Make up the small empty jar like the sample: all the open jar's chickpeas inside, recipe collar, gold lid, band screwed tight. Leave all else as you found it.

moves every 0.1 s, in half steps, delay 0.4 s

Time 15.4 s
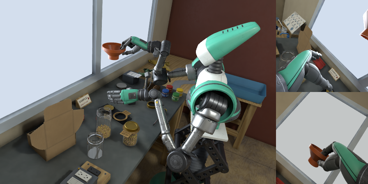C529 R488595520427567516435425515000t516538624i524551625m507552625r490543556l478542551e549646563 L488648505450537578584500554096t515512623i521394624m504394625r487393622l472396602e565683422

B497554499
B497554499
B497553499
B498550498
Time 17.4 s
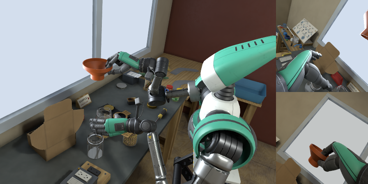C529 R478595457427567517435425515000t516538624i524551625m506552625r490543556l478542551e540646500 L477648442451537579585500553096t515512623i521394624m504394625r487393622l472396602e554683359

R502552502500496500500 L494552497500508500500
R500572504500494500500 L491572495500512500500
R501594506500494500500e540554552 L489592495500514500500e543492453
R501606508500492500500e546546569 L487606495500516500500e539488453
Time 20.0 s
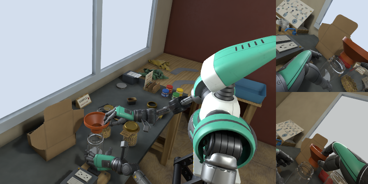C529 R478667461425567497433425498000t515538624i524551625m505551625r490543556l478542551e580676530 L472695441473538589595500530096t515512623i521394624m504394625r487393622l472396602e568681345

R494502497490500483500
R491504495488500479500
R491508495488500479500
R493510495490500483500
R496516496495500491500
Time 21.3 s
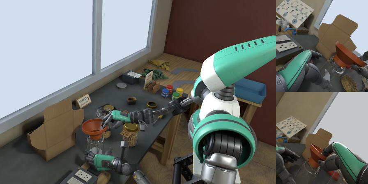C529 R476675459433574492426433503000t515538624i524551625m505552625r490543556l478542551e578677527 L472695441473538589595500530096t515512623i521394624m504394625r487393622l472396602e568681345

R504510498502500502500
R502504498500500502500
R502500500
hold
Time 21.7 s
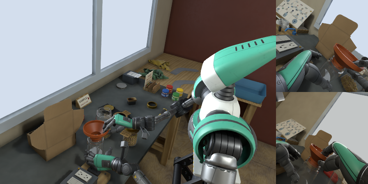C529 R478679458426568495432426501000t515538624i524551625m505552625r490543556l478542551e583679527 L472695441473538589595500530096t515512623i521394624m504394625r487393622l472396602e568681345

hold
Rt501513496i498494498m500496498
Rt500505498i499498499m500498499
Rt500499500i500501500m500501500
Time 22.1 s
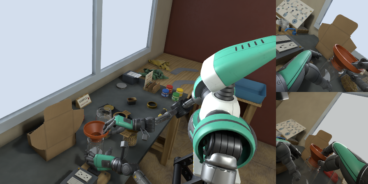C529 R478680458426567495433426500000t515538624i524551625m505552625r490543556l478542551e584680527 L472695441473538589595500530096t515512623i521394624m504394625r487393622l472396602e568681345

Rt500499500i500501500m500501500
Rt500499500i500502500m500502500
R502498500t500498500i500502500m500503500
R504496500t500495500i500508500m500507500r500499501l500499501
R506494501t500489500i501514500m500512500r500497503
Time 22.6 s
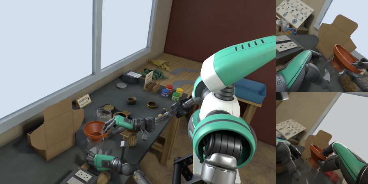C529 R478679458426567495433426500000t515537624i524552626m506552625r490543556l478542551e584680527 L472695441473538589595500530096t515512623i521394624m504394625r487393622l472396602e568681345

R514488500t500490500i500513500m500512500r500498506l501498505
R522478501t500494500l501499504
R529462507498500498500t500499500r500500503l501498504
R532446514493498495500m501501500r500500502l500500504
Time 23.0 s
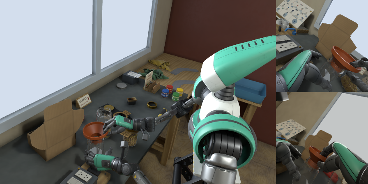C529 R479679458426567495433426500007t515534624i524556626m506556625r490542556l478541551e584680527 L472695441473538589595500530096t515512623i521394624m504394625r487393622l472396602e568681345

R527430525485496490500r500500502l500500504e494474535
R516416534478496486500r500500502l500500502e487462542
R500406548474494481500r500500502l500500501
R487402562469492479500r500500502
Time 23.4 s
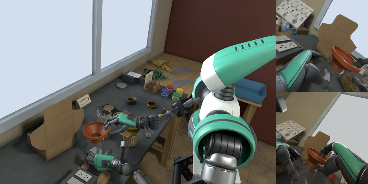C529 R483674459426567494433426501028t515525624i524568626m506568625r490540562l479539556e585679529 L472695441473538589596500530096t515512623i521394624m504394625r487393622l472396602e568681345

R482408573467492478500
R481412579467494478500
R478424587465492476500
R475440596463492476500
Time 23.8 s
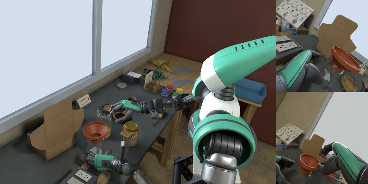C529 R486658465433572482426434509028t515525624i524569626m507568625r490540564l478539559e583672537 L472695441473538589595500530096t515512623i521394624m504394625r487393622l472396602e568681345

R474466602461492474500
R474492602459492475500
R475526596459492475500
R479558583463492476500
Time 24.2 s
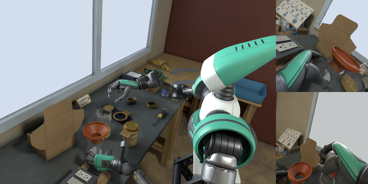C529 R483640481447575460415450519028t515525624i524569626m507568625r490540566l478539559e582659548 L472695441473538589595500530096t515512623i521394624m504394625r487393622l472396602e568681345

R484586566467494480500
R486602550472494483500
R490614533476494485500
R493614523480496486500
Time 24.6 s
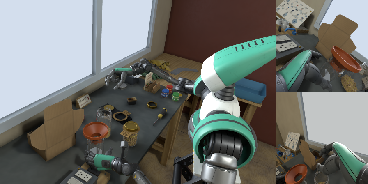C529 R478637502463568437407473525028t515525624i524569626m507568625r490540566l478539559e588653554 L472695441473538589595500530096t515512623i521394624m504394625r487393622l472396602e568681345

R496604515485498490500
R497588508489498491500
R498564504493498495500
R500542502496500496500
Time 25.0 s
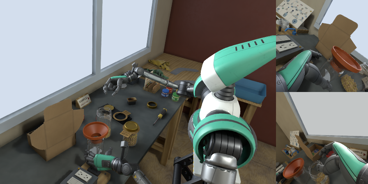C529 R475657513475557421403491524028t515525624i524569626m507568625r490540566l478539559e591659551 L472695441473538588595500530096t515512623i521394624m504394625r487393622l472396602e568681345

R500520502498500498500
hold
hold
hold
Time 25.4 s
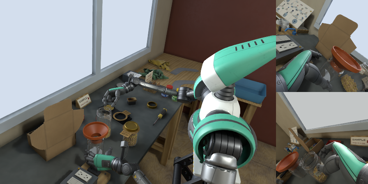C529 R475676515480550416403499522028t515525624i524569626m507568625r490540566l478539559e592666546 L472695441473538588595500530096t515512623i521394624m504394625r487393622l472396602e568681345

hold
Rt500493501i500510500m500504500r500500501
Rt499473501i500531497m500521500r499500512l501499506
Rt499455494i499548489m499541495r497523541l499506528
Rt500451484i497544485m498552485r496566545l495540545
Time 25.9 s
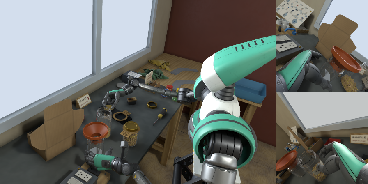C529 R475678515481550415403500522028t515525624i524569626m507568625r490540566l478539559e592667545 L472695441473538589595500530096t515512623i521394624m504394625r487393622l472396602e568681345

Rt499465482i497531484m497536486r497582525l488576525
Rt499482487r500562500l490575497
Rt501494494m499509494l496545480
Rt502497497r501513493l501516485
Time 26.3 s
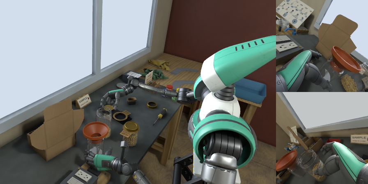C529 R475678515481550415403500522079t514500626i524599623m507590625r489541584l480538570e592667545 L472695441473538589595500530096t515512623i521394624m504394625r487393622l472396602e568681345

R500500498t501503503i500497503m500498503r500501501l505496503
R497506490t500510508i500491507m500490508r500493507l504495505
R493512479t500512509i500488510m500488510r500488509l502495505
R488522465t500509507i500495504m500497502r500496503l500501499
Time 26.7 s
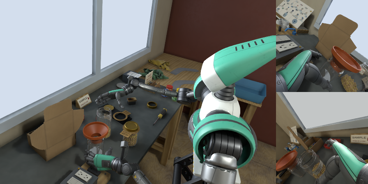C529 R475678515481550415403500522096t514465608i521629607m504627611r487623609l467619591e592667545 L472695441473538589595500530096t515512623i521394624m504394625r487393622l472396602e568681345

R485528455t500506503i500497501m500499499r500498501l499500500
R486530453t500494496i500497502m500497502r500498502l500498502e488512487
R489524457t500497498i500496503
R491522461t500499500
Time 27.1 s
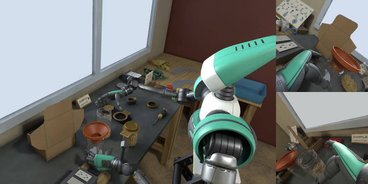C529 R474680513481550415402500522096t515473614i521622614m504621616r487620614l472615594e591667545 L472695441473538589595500530096t515512623i521394624m504394625r487393622l472396602e568681345

R492518465t500503502i500497502m500498502
R493514475t500504502i500499501m500499501
R496510484t500509504i500496502m500497501
R499504492t501519506i500489504m500494501
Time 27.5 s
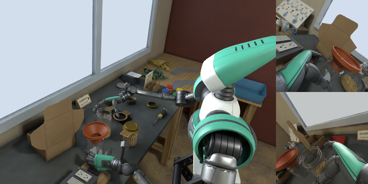C529 R471686504481550415402500522096t515473614i521617617m504617619r487617616l472613596e588670542 L472695441473538589595500530096t515512623i521394624m504394625r487393622l472396602e568681345

Rt501500500i500501500m500500499
Rm500502499
hold
Rt499498500i500497502m500499502r500496502l500497502
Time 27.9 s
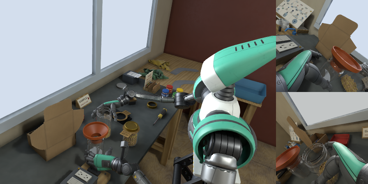C529 R470689498481550415402500522096t515479618i521614619m504615620r487616617l472613596e587672539 L472695441473538589595500530096t515512623i521394624m504394625r487393622l472396602e568681345

Rt499507504i500490505m500493505r500490505l500492506
Rt500512506i500485506m500488505r500487504l500490507
Rt500512505i500486504m500487503r500488503l500491506
Rt500510502i500491501m500488501r500490501l500491505
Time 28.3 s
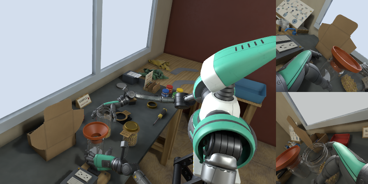C529 R470689498481550415403500522096t516480618i521615619m504615620r487616617l472613596e587672539 L472695441473538589595500530096t515512623i521394624m504394625r487393622l472396602e568681345

Rt500499500i500491500m500489500r500488500l500491504
Rt500496499i500502500m500488500r500488500l500490504
Rt500504501i500497501m500500501r500496500l500497501
Rt501527504i500488501m500499500
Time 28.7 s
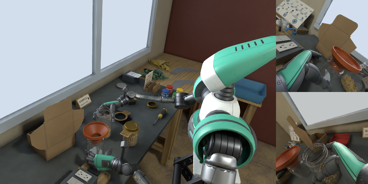C529 R470689498481550415403500522096t515489623i521600626m504603625r488603621l472603603e587672539 L472695441473538589595500530096t515512623i521394624m504394625r487393622l472396602e568681345

Rt501545503i500478501m500495500r500498500
Rt501544500i500477500m500490499r500495500
R498496500t501545500i500471499m500484499r500493501l500499501
R498488500l501496502
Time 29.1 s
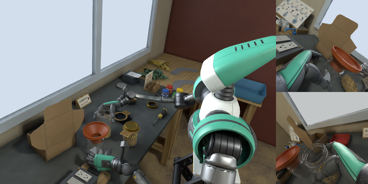C529 R469689498481550415403500522094t515487623i521598626m504594625r487593621l472592608e587672539 L472695441473538589595500530096t515512623i521394624m504394625r487393622l472396602e568681345

R498476500
R500460500t503545500m501485499r501494500
R502446502502504502500
R504436502506508503500
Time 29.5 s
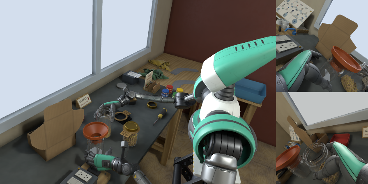C529 R470689498481550415403500522085t515496625i521596626m504596625r487595621l472594607e587672539 L472695441473538589595500530096t515512623i521394624m504394625r487393622l472396602e568681345

R506434499513516505500
R508436497517524506500
R509442495521530508500
R511448493525536507500
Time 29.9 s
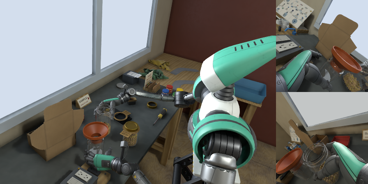C529 R469683498480550416403500523085t514495625i521595626m504595625r487595622l473590609e587670541 L472695441473538589595500530096t515512623i521394624m504394625r487393622l472396602e568681345

R511456493525538509500
R511462493525540511500
R509470493527540511500
R509476493527540509500t504544500i499471499
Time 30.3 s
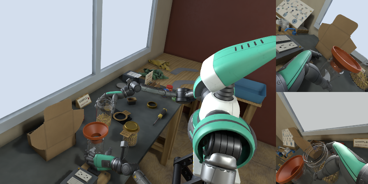C529 R470670498465559427408492538086t514495625i521595625m504596625r487595622l473590609e590666545 L472695441473538589596500530096t515512623i521394624m504394625r487393622l472396602e568681345

R509486491527538509500
R509494491527538509500
R509504491529540509500
R507512491529540509500t500545500r500494500
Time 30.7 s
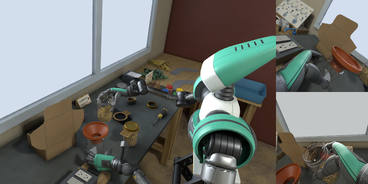C529 R472663498442567453424477560086t515495625i521595625m504595625r487595622l473590609e589671540 L472695441473538588595500530096t515512623i521394624m504394625r487393622l472396602e568681345

R505516489525534507500
R505518491521528506500
R503516494517522504500t498545500r501494500
R504510496512514503500
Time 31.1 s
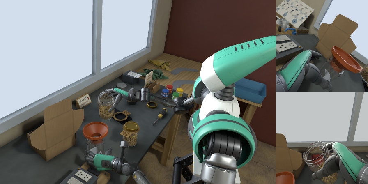C529 R473661497429568485445459573085t518495625i520595625m504595625r487594622l473590609e584678531 L472695441473538588595500530096t515512623i521394624m504394625r487393622l472396602e568681345

hold
R502498500504502500500
Rt497545500
hold
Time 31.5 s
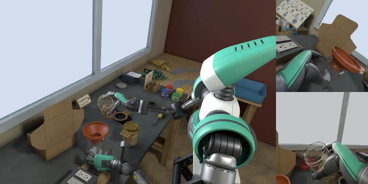C529 R473665497425565511464446576086t517494625i520595625m503595625r487593622l473590609e580681522 L472695441473538588595500530096t515512623i521394624m504394625r487393622l472396602e568681345

hold
hold
hold
hold
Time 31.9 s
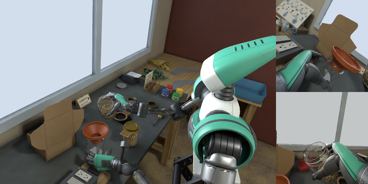C529 R473666497425564515467443575086t517494625i520595625m503595625r487593621l473590609e580681521 L472695441473538589595500530096t515512623i521394624m504394625r487393622l472396602e568681345

R502496498508500499500
R499496494514500498500e490492503
R495494491524500495500
R492494487534500494500t497545500
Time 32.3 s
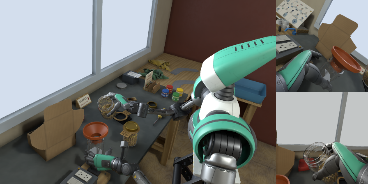C529 R473666497425564515466443575086t515494625i520595625m503595625r487593621l473590609e580681521 L472695441473538589595500530096t515512623i521394624m504394625r487393622l472396602e568681345

R492492481543500493500
R491490477547500490500
R493486477549500490500e470482500
R495486474551500490500e472482503
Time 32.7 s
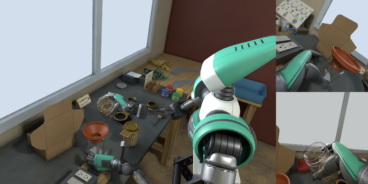C529 R473666496426564521466437570086t515494625i520595625m503595625r487593621l473590609e578680522 L472695441473538588595500530096t515512623i521394624m504394625r487393622l472396602e568681345

R497488476551500492500e476484503
R497488476549498492500e480486500
R497488478547498490500e482486502
R500488480543500491500e484486502
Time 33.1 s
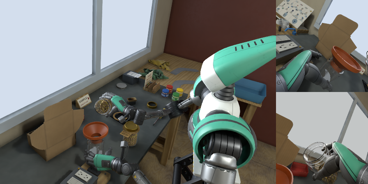C529 R471664493430559541461421547086t515494625i520595625m503595626r487593621l473590609e573678521 L472695441473538588595500530096t515512623i521394624m504394625r487393622l472396602e568681345

R500490484538500494500
R498490486532500494500
R499492490526500495500
R501492490520498496500t496544500i500471499
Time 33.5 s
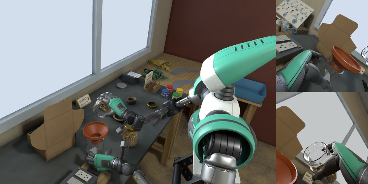C529 R470661489433545560455412516086t515494625i520595625m504595626r487593621l473590609e568674521 L472695441473538589595500530096t515512623i521394624m504394625r487393622l472396602e568681345

R501494492518498498500
R501494492516500498500
R499496494514500498500
R499494492514500498500
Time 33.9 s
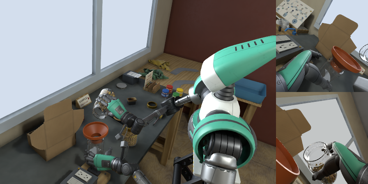C529 R469660486436533569451413496086t516494625i520595625m504595626r488593621l473590609e566673521 L472695441473538588595500530096t515512623i521394624m504394625r487393622l472396602e568681345

R499494492514500496500
R501494492514500496500
R501496492514500498500t501546500i500473499
R501494492514500498500
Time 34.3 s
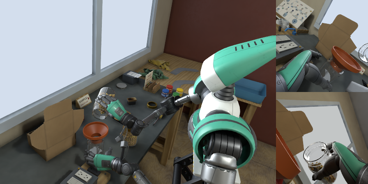C529 R469659485436527572450414487086t515494625i521595625m504594626r488593621l473590609e565672521 L472695441473538588595500530096t515512623i521394624m504394625r487393622l472396602e568681345

R499494492514500498500
R499494492516500498500
R501496492516500496500t498546499r500494500
R501494492514500496500
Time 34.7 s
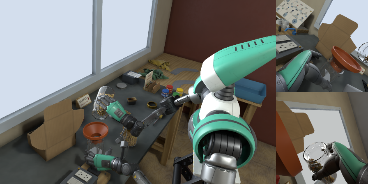C529 R469658483436521574448417479086t516494625i521595625m504594626r488593621l473590609e564671521 L472695441473538589595500530096t515512623i521394624m504394625r487393622l472396602e568681345

R499494492514500498500e492490503
R499494490516500498500e490490503
R499496488516500498500
R498496486518500496500
